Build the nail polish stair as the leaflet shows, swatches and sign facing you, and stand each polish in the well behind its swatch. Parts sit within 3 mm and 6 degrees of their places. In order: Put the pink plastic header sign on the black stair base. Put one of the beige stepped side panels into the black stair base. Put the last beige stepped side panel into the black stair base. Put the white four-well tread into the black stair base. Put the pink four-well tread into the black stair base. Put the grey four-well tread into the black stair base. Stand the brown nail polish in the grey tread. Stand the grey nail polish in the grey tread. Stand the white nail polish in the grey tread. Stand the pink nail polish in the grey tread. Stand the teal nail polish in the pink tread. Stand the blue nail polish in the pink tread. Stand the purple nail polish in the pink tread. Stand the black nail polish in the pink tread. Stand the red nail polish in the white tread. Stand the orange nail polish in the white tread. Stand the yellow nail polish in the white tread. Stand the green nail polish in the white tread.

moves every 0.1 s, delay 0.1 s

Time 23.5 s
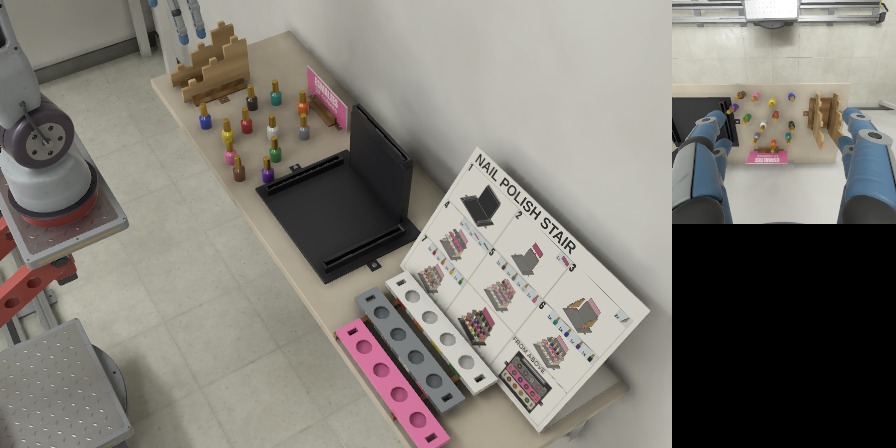C550 R420723570500600500447500585126t518426647i518574647m482574647r482426647e356633506

hold
B500495500
B500482500
B499465500
B499452500
B499449500
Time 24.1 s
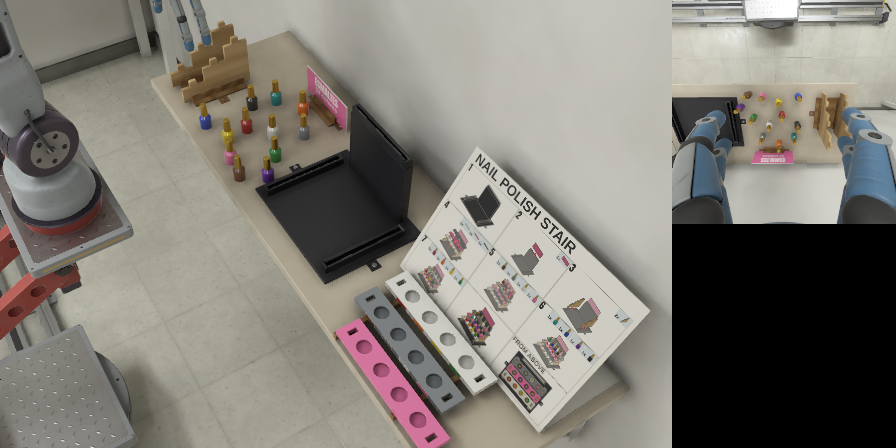C550 R426723560500600500447500585126t518426647i518574647m482574647r482426647e362633496

B499455500
B499469500
B500486500
hold
hold
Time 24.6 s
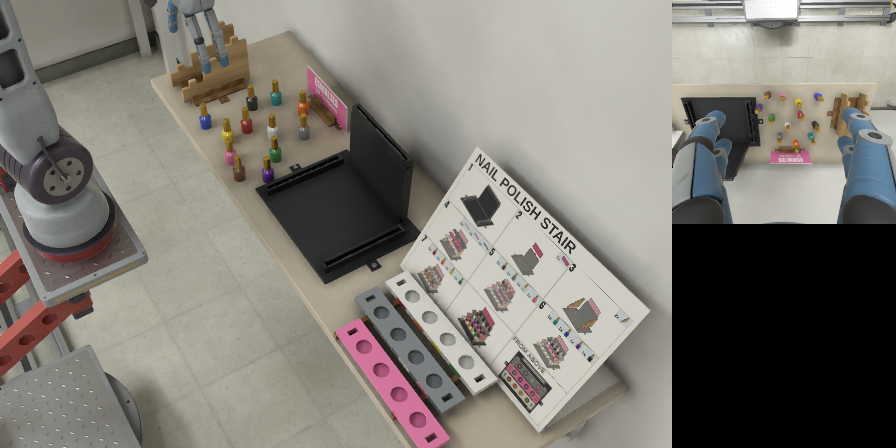C550 R433723549500600500447500585126t518426647i518574647m482574647r482426647e369633484

hold
hold
hold
R503503503500501500500t500502500i500498500m500498500r500502500
R507506506500503500500t500505500i500495500m500495500r500505500
R512511511500508500500t500508500i500492500m500492500r500508500
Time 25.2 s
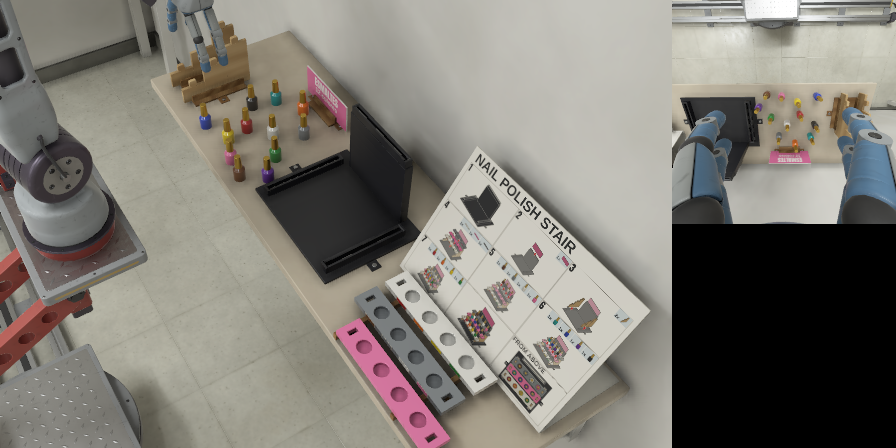C550 R434724550500600500447500585126t518427647i518572647m482572647r482428647e370633486

R516514515500513500500t500510500i500490500m500490500r500510500
R521519520500517500500t500510500i500490500m500490500r500510500
R523521522500519500500t500508500i500489500m500489500r500511500
R524522523500520500500t500506500i500489500m500489500r500511500
R524522523500520500500t500505500i500489500m500489500r500511500
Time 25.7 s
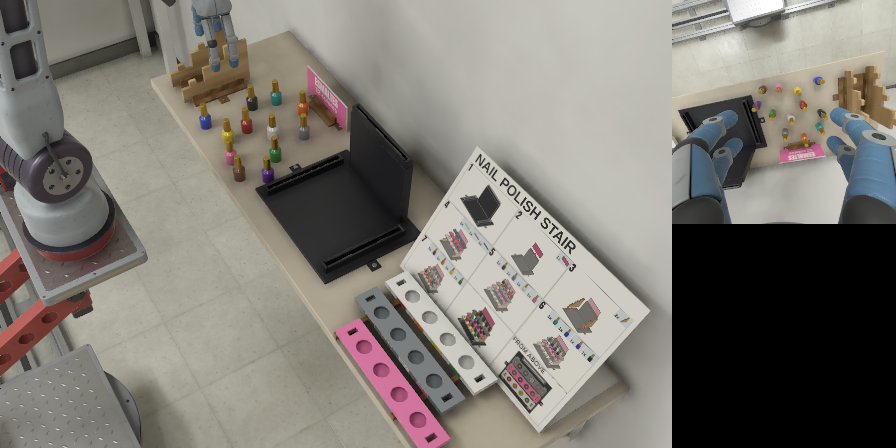C550 R443733558500600500471500596099t518442647i518557647m482557647r482443647e383635498

R525522523501520499500t500506500i500489500m500489500r500511500
R524522523501520499500t500507500i500489500m500489500r500511500
R524522523500520499500t500508500i500489500m500489500r500511500
R524522524500520500500t500508500i500489500m500489500r500511500
R525522524500520500500t500509500i500489500m500489500r500511500
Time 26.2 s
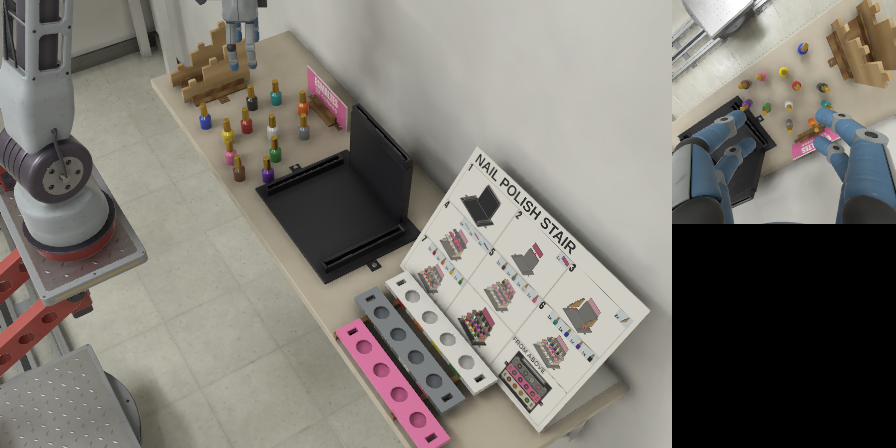C550 R456744570500600499506501600072t518452647i518540647m482540647r482460647e397640512

R525522523501521500500t500509500i500489500m500489500r500511500
R524522523500521499500t500509500i500495500m500495500r500505500
R524522522500520499500t500509500i500496500m500496500r500504500
R524522523500520499500t500505500
R524523523501520500500t500506500
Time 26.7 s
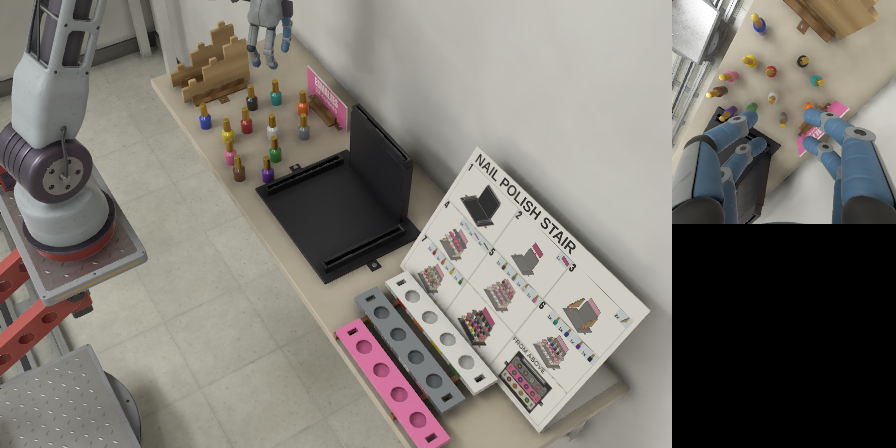C550 R468755581500600499541501591047t518466647i518530647m482530647r482470647e410649524

R524523523501520500500t500504499i500495499m500495499r500505499
R524524522501520500500t500511498i500485496m500485496r500515496
R524524522500520499500t500502500i500500499m500500499r500500499
R523524522500520499500i500504501m500504501r500496501
R521524521500519499500
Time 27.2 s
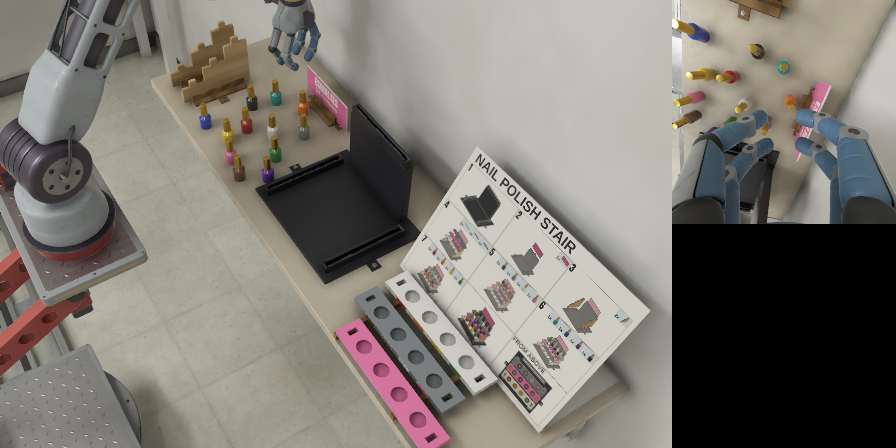C550 R480767593500600499570501571032t518474646i518522645m482522645r482478645e421661536

R519524518501518500500r500496501
R515523514501513500500
R510519509500507500500
R504512504500503499500
R502507502
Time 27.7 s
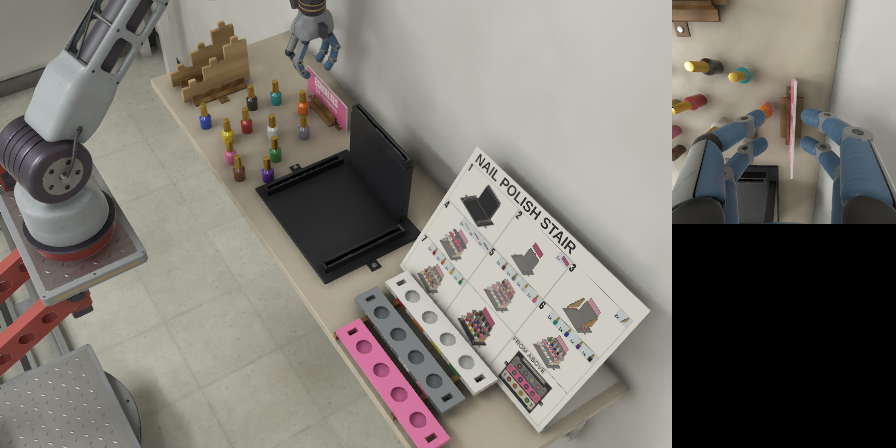C550 R488778600499600500584501554039t518472647i518527647m482527647r482472647e428671542

hold
hold
hold
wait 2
R502503500t500504500i500496500m500496500r500504500
R504508501t500505500i500494500m500494500r500505500
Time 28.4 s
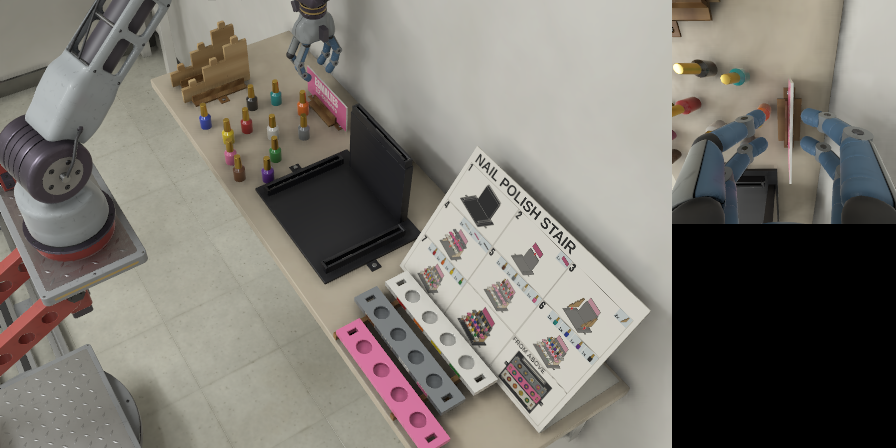C550 R488779600500600500585500553039t518472647i518527647m482527647r482472647e428671542

R505516502500501500500t500505500r500505500
R505522503500502500500t500505500i500494500m500494500r500505500
R504523502t500505500i500494500m500494500r500505500
R502518501t500505500i500494500m500494500r500505500
R500510500t500505500i500494500m500494500r500505500
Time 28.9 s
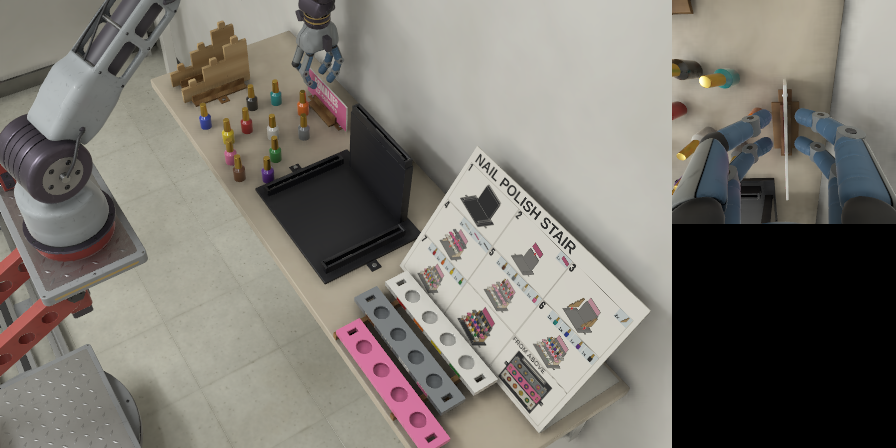C550 R490788601500600500586500552022t518481647i518519647m482519647r482480647e432677545

R500505500t500505500i500494500m500494500r500505500
Rt500505500i500494500m500494500r500505500
Rt500505500i500494500m500494500r500505500
Rt500505500i500494500m500494500r500506500
Rt500505500i500494500m500494500r500506500
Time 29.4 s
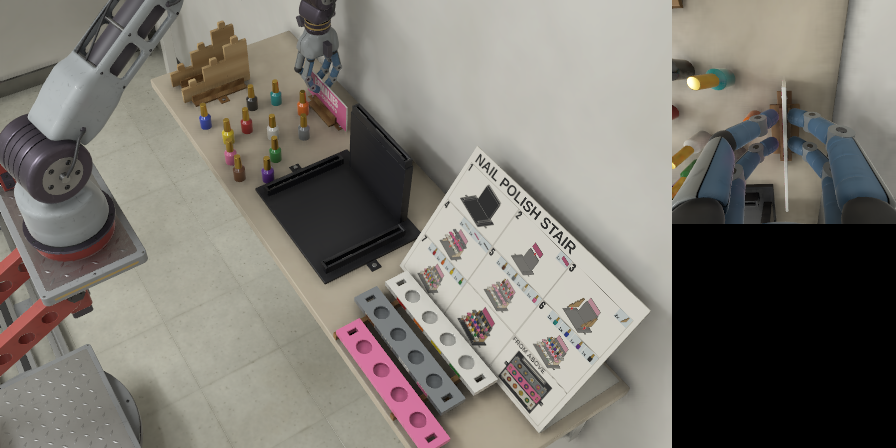C550 R490790601500600500586500552006t518488647i518510647m482510647r482487647e432677545

Rt500505500i500495500m500495500r500506500
Rt500500499i500499499m500498499r500506499
Rt500509496i500486493m500486493r500513494
Rt500518490i500473484m500473484r500525486
Rt500525485i500465476m500464475r500533477
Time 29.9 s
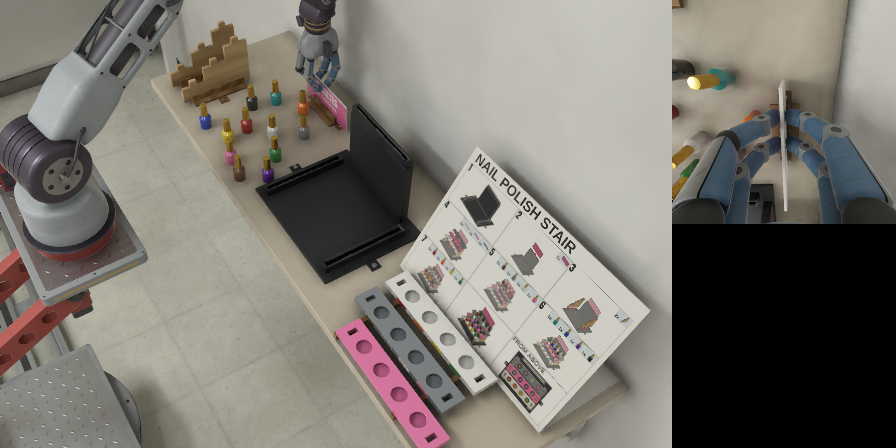C550 R490790601500600500586500552000t518491647i518507647m482507647r482492647e432677545

Rt500524486i500466477m500465476r500533478
Rm500466477r500532479
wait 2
R500494500
R500487500
R500475499
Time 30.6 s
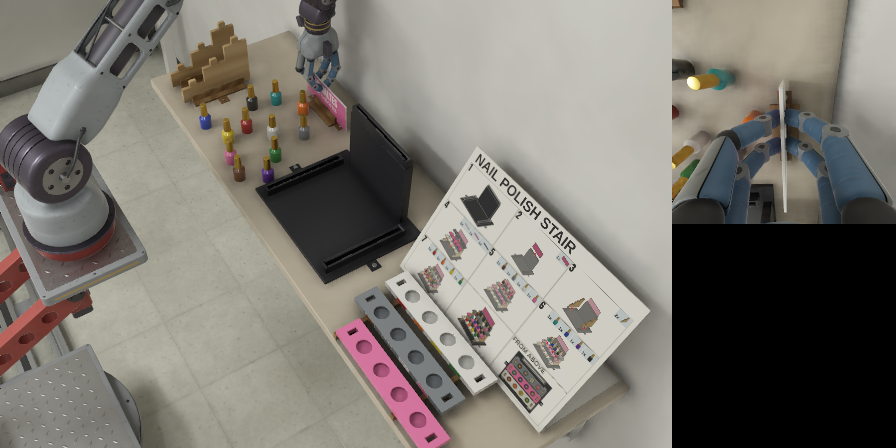C550 R490789601500600500586500552000t518492646i518506646m482506646r482492646e431676545

R500464499
R501453496
R503447493
R505446486
R507448480
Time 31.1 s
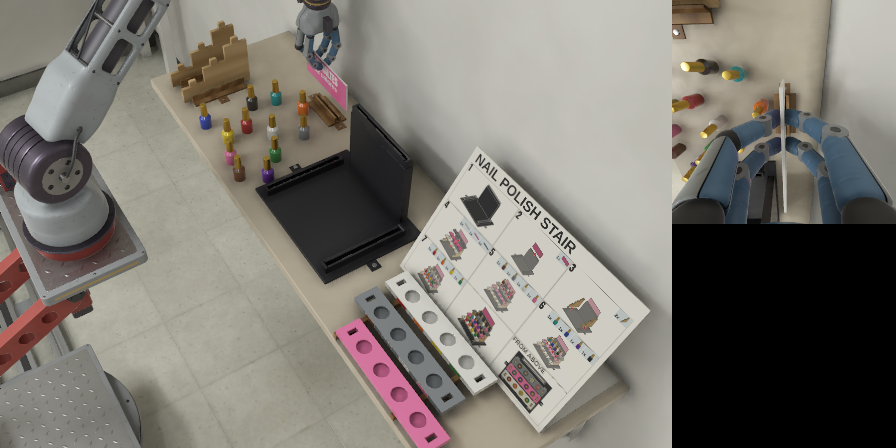C550 R491768599500600500586500552000t518492646i518506646m482506646r482492646e427667538

R509452473
R511456468
R513462461
R515468456
R517476452
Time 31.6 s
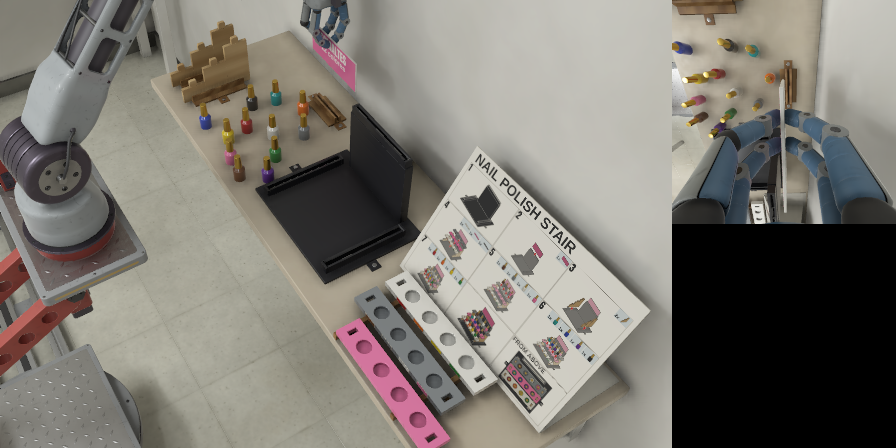C550 R496745583500600500586500552000t518492646i518506646m482506646r482492646e423657525

R518481450
R518486448
R517487447
R518490447
R518491447
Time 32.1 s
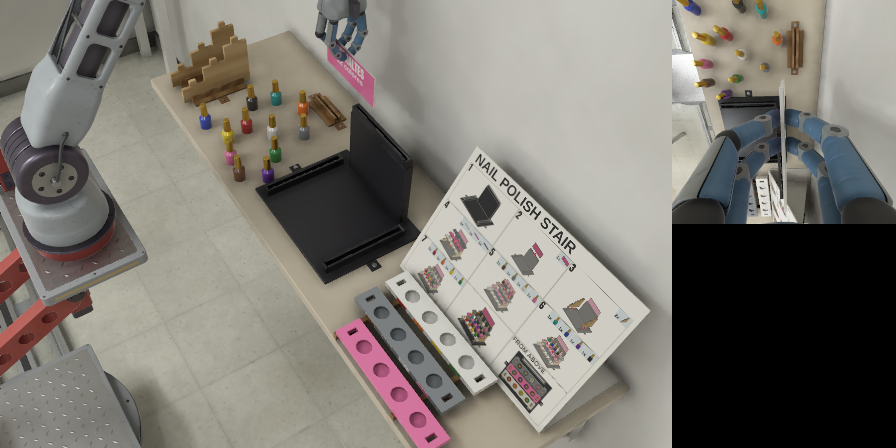C550 R505737557500600500586500552000t518492646i518506646m482506646r482492646e423652512

R518494450
R516497454
R512504466
R507509479
R503509491
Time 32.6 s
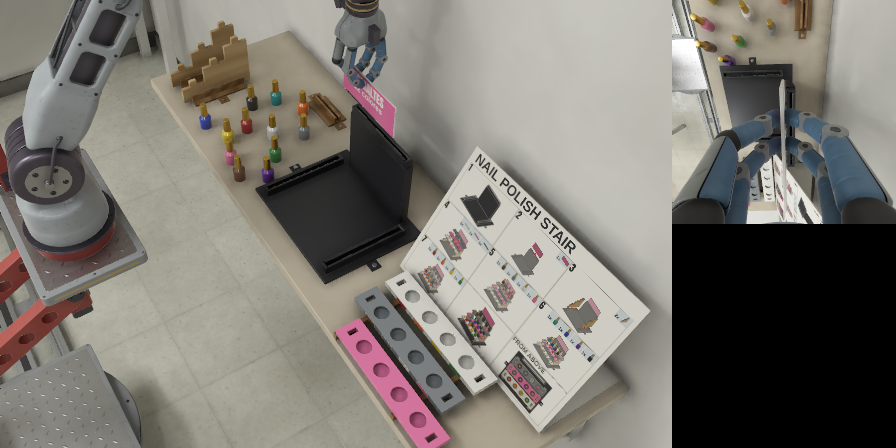C550 R512735535500600500586500552000t518492646i518506646m482506646r482492646e425651504

R501506497
hold
hold
hold
hold
hold
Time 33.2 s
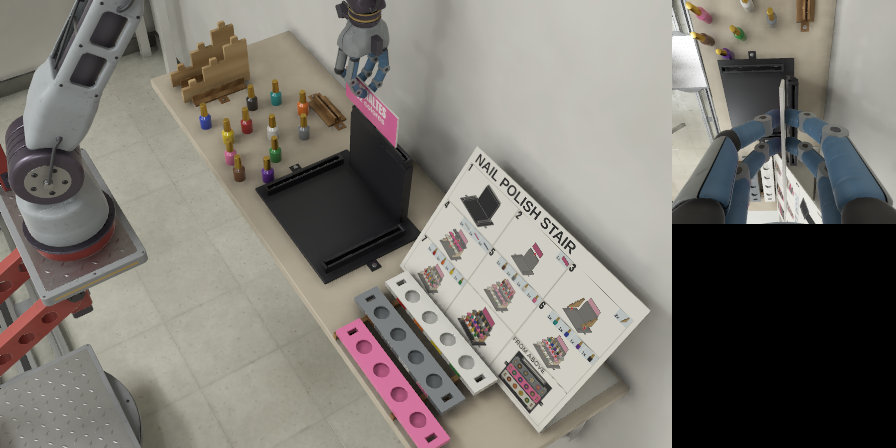C550 R513738534500600500586500552000t518492646i518506646m482506646r482492646e426651504

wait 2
R506502499501500501500
R511503498502500501500
R515505498502500501500
R513504498502500501500
R510507499
R504509499501500501500
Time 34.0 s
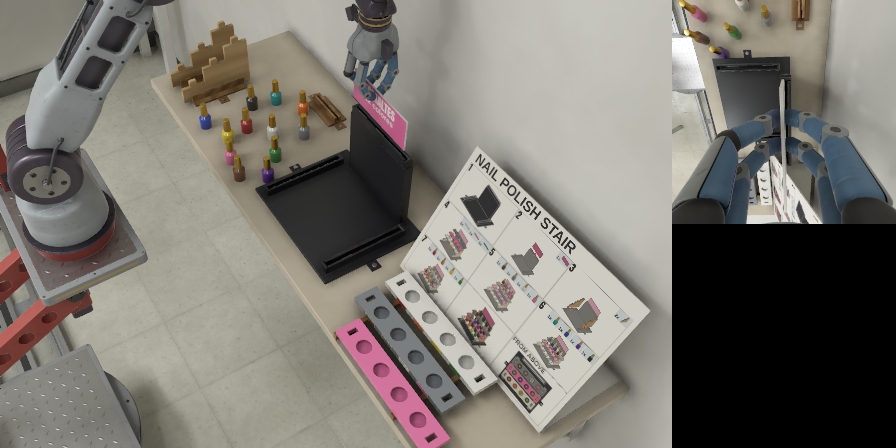C550 R518740533498600503586500552000t518493646i518506646m482506646r482492646e431655504

R500511500
R500512499
R501508498
R502506497
R502504497
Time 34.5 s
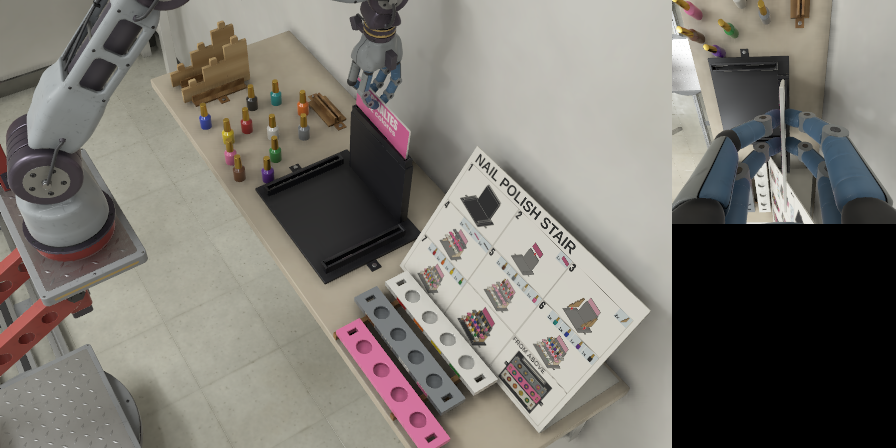C550 R519744532498600503586500552000t518493646i518506646m482506646r482492646e433656504

R501506499
R499509501498500499500
R498511503497499498500
R498509503497500498500
R499505502498500498500
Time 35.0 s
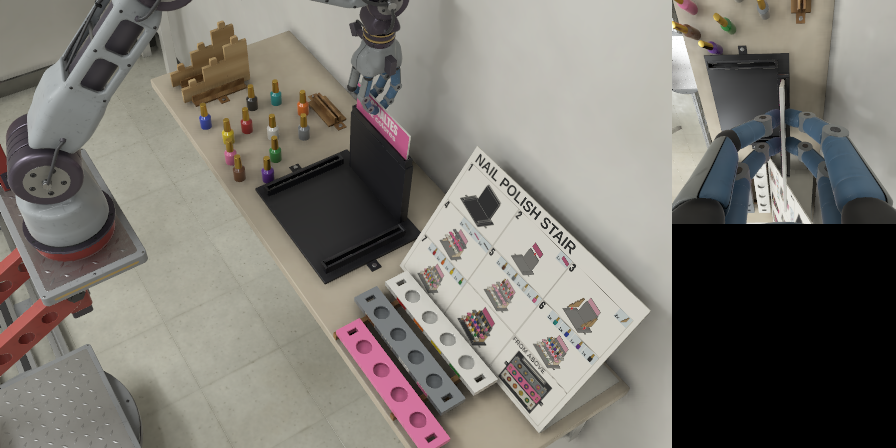C550 R519748533499600501585500552000t518493646i518506646m482506646r482492646e433656505

hold
hold
R500500500
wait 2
Rt500512494i500482491m500481490r500518491
R500499500t501500500i500499500m500499500r500501500
Rt500499500i500501500m500501500r500499500
hold
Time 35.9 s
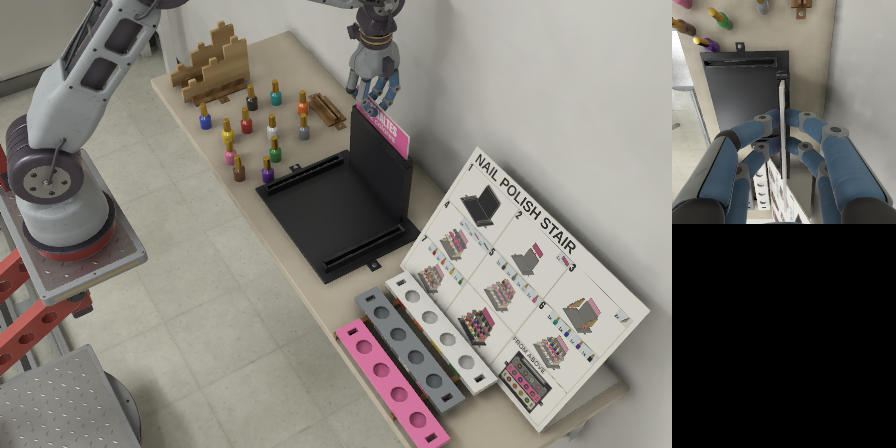C550 R519749533500600500585500552000t519491647i518507647m482507647r482491647e433656506

Rt500500499i500500499m500500499r500500499
Rt500499499i500500499m500500499r500500499
Rt500496499i500504499m500504499r500496499
Rt500490500i500511500m500511500r500491500
Rt500489501i500513500m500513500r500488500
R500497500t500488501i500513501m500513501r500488501
